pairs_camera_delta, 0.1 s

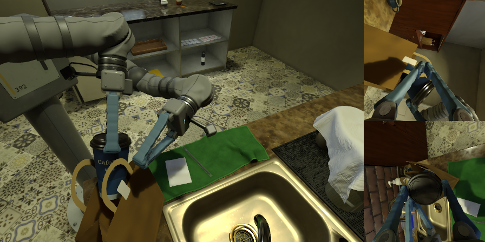R -168 51 446, -4 100 6, -38 -7 92, 92. L -90 89 420, -55 69 -46, -12 -61 -78, 0. Camera 684, -2 -73 -69

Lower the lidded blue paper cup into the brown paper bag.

R: position x=+7 y=+10 z=-2 rotation rx=+1.3 ry=-2.2 rz=+3.0 grip=-12 | L: position x=+28 y=+1 z=+12 rotation rx=+0.1 ry=+0.0 rz=-0.2 grip=+1
